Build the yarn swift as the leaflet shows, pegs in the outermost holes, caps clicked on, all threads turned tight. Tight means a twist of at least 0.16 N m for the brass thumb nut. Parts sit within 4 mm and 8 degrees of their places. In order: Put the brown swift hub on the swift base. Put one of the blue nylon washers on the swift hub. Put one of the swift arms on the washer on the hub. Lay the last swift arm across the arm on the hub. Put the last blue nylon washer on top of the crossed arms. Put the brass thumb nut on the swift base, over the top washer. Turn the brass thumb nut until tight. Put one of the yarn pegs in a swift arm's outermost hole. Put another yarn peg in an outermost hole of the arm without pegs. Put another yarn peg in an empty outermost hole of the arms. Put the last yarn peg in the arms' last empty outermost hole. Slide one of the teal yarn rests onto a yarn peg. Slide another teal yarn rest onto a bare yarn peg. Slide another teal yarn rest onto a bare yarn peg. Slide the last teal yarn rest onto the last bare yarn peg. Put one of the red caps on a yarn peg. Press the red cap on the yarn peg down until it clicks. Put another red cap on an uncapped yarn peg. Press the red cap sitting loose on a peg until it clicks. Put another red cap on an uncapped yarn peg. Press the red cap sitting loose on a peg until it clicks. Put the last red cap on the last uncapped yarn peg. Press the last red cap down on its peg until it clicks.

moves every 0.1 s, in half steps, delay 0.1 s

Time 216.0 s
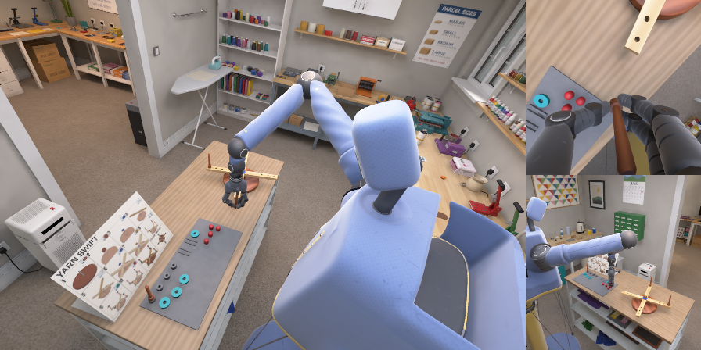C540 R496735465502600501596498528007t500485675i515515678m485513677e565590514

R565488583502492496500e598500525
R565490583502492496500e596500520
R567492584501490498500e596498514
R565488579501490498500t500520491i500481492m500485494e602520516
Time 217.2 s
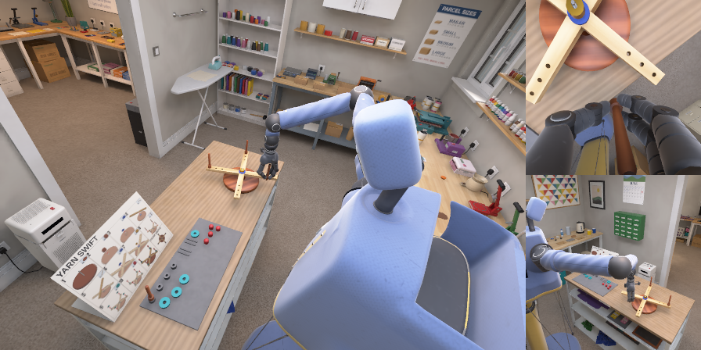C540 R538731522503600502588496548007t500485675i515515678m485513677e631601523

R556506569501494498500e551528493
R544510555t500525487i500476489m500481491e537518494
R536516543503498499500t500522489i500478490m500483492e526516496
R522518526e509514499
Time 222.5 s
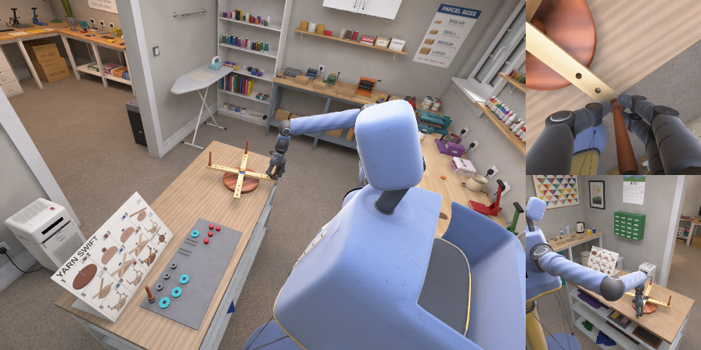C540 R551750542496600503586501551006t500486675i515515677m485513677e651620521

R502494496t500499500i500499500m500499500
R502490496500500496500t500498500i500501500m500501500
R502486496499500493500t500498500i500502500m500503500
R499484497499500491500t500498500i500503500m500504500
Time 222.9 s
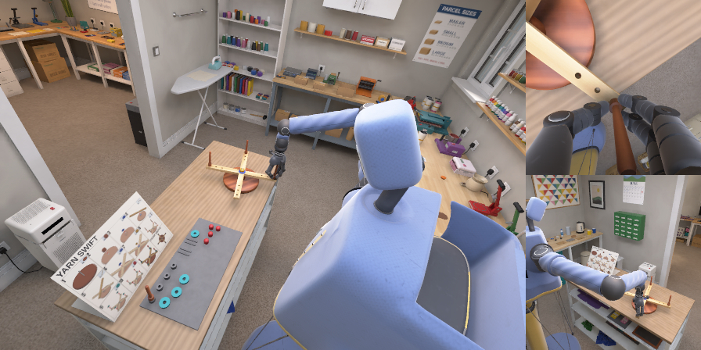C540 R551748543500600502586499551012t500482675i515518678m485515677e648619522

R497484497500500494500t500494500i500506500m500508500
R498488495500500496500t500492501i500507500m500509501
R500490496i500505500m500506501
R501482498
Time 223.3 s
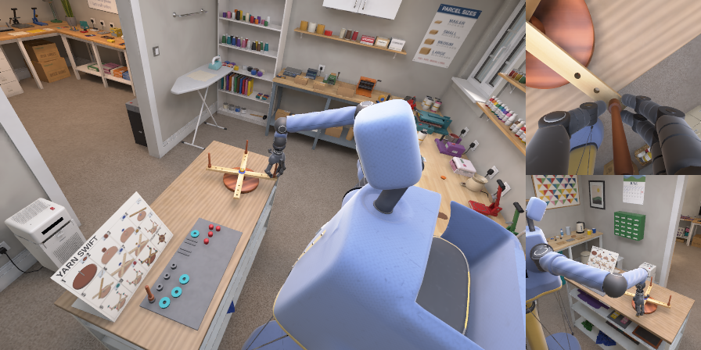C540 R551746542503600502586496551025t500476676i515523678m485523678e646618522

R501464498m500501500
R500438496e510480496
R500416496e516474494
R499402497e511474494
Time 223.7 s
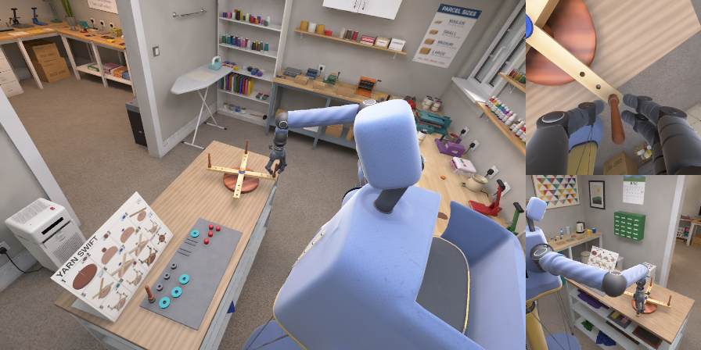C540 R551734542503600502586496551028t500474676i515525678m485524678e649614521

R498402495e509476495
R488416482e499474497
R475436466501502498500e482466501
R457452443501502498500e465458505
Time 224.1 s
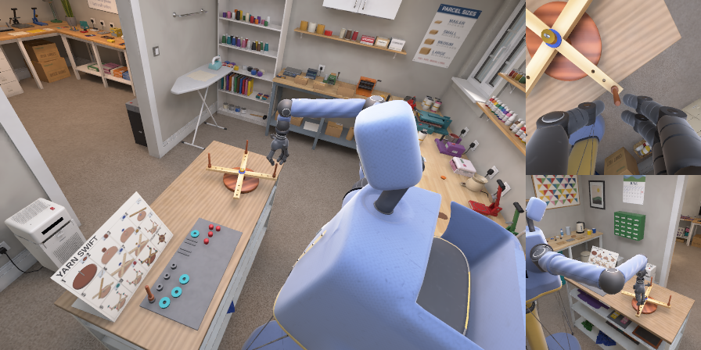C540 R550718540503600502586496551029t500474676i515525678m485524678e650610520

R441462423500504500500e451462508
R438476414498506499500e446476510
R437482411498506499500e438468509
R440488410e435454505
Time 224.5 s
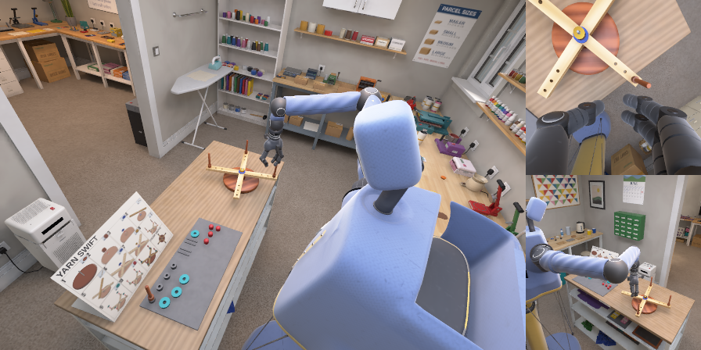C540 R536711521503600503588496548029t500474676i515525678m485524678e637599522

R438490409499504502500e433464505
R437492411499506502500e430480506
R437494411497506501500e422488505
R437496411497506501500e423488503
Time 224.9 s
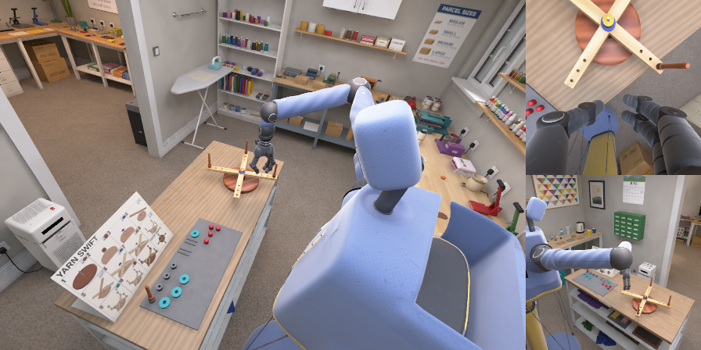C540 R522710502503600503590496544029t500474676i515525678m485524678e619591522

R437496411499506502500e424488501
R437496411499506502500e416490498
R437496411499506502500e415490495
R438498409497506501500
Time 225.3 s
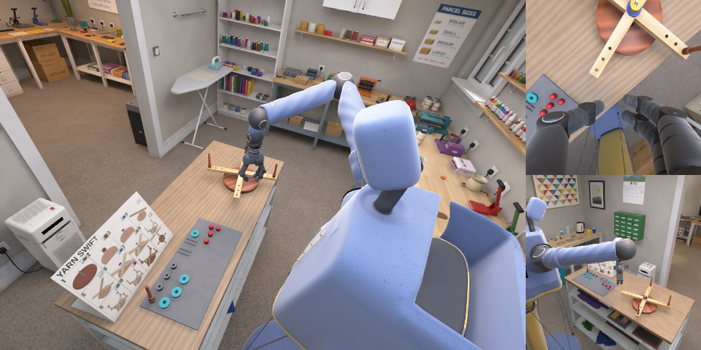C540 R511709485503600503591497541029t500474676i515525678m485524678e604589522

R437498411497508501500
R435498410499508502500e408496486
R437498411499506502500e408496481
R439500412499506502500e410500478
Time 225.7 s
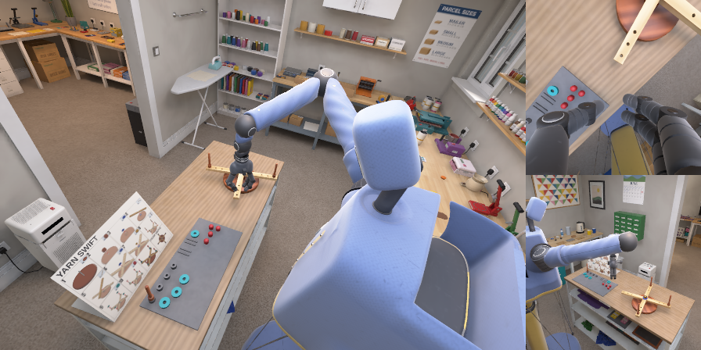C540 R495710463503600502594497535029t500474676i515525678m485524678e576586516

R437500411499506502500e408500472
R435500410499506502500
R437500411499506502500
R439502412499506502500
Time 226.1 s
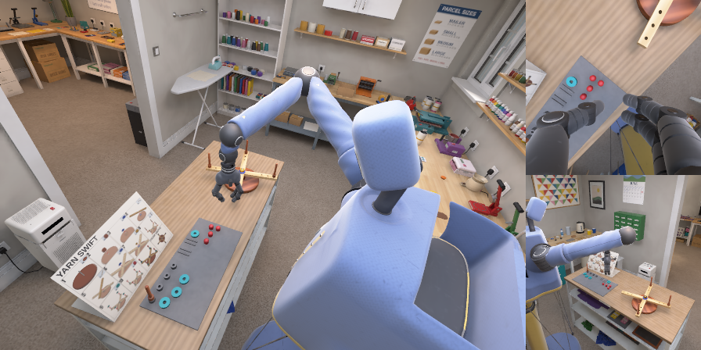C540 R482710444502600502595497530029t500474676i515525678m485524678e554586508

R438502409499506502500e411506459
R438502409497508501500e414506456
R437502411499508502500e416508452
R438504414499506502500e420514452
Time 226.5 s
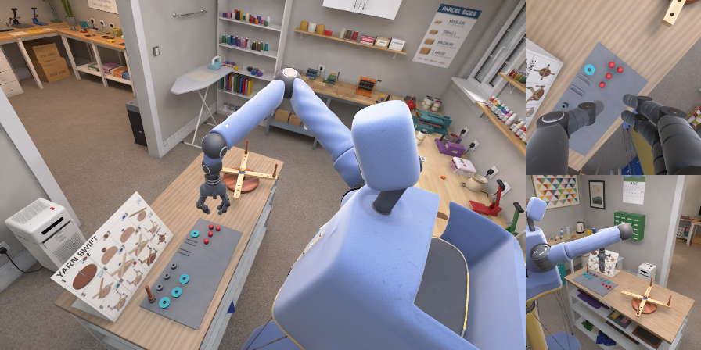C540 R470711427502600501597498526029t500474676i515525678m485524678e539586500

R439504412499506502500e420516447
R439506412499506502500e424516444
R437506411499506502500e425516441
R439506412499506502500e428494429
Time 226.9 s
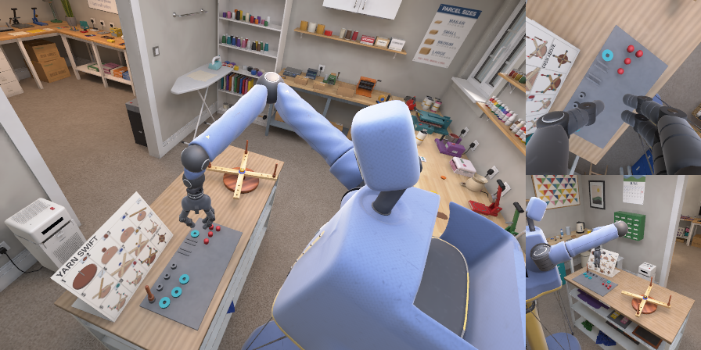C540 R456713408502600501598498521029t500474676i515525678m485524678e520588486

R439506412499506502500e431476417
R440506410499506502500e433492420
R440506410e439512429
R439510412499504502500e440522430
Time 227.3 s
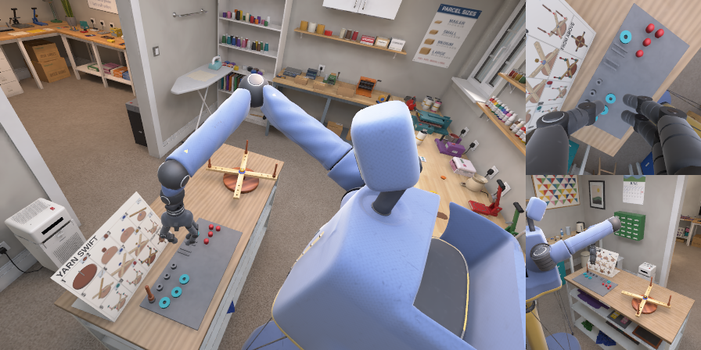C540 R443714388501600501599498516029t500474676i515525678m485524678e504586468

R438512414499506502500e442526426
R438514414499506502500e446524426
R442516415500506504500e449528425
R449520425e456530430
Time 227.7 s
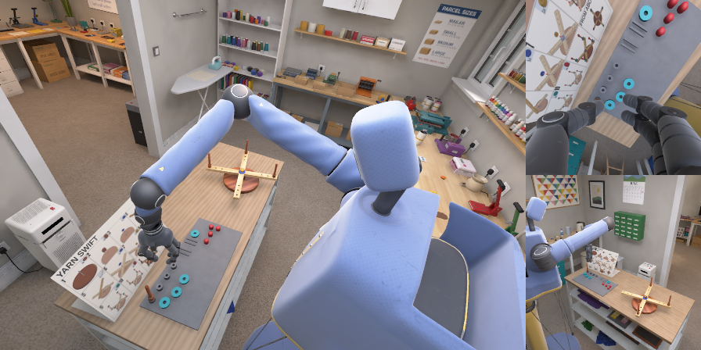C540 R428718367501600500599499512029t500474676i515525678m485524678e489592446

R454522433499502502500
R464526446499502502500
R474530459
R486528477e484536480
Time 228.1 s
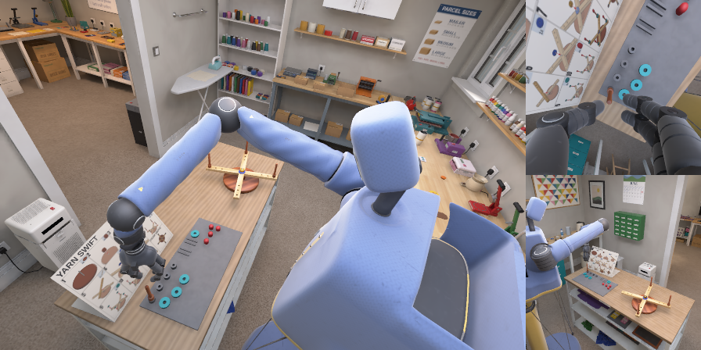C540 R420723356501600500599499510029t500474676i515525678m485524678e483596435

R494524489e492538499
R500516496e496530505
R503508499
hold
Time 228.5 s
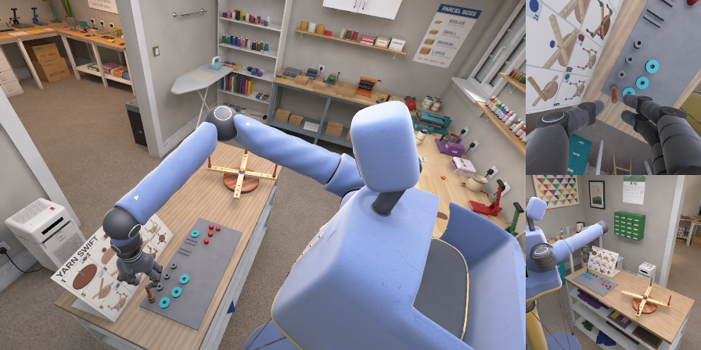C540 R418729354500600500599500510029t500474676i515525678m485524678e480603432

hold
hold
R503498499
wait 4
R504498500
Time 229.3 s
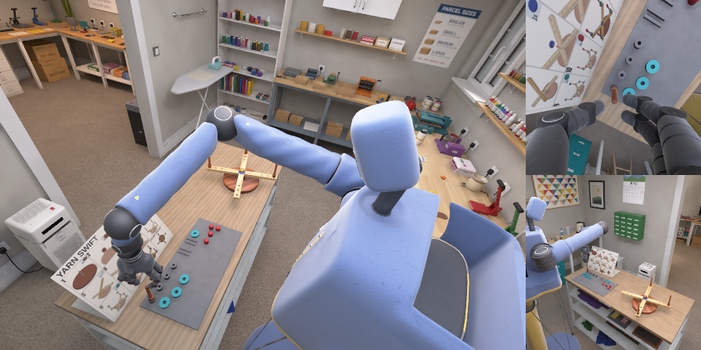C540 R418729354500600500599500510029t500474676i515525678m485524678e480603433

hold
hold
hold
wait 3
R501512498
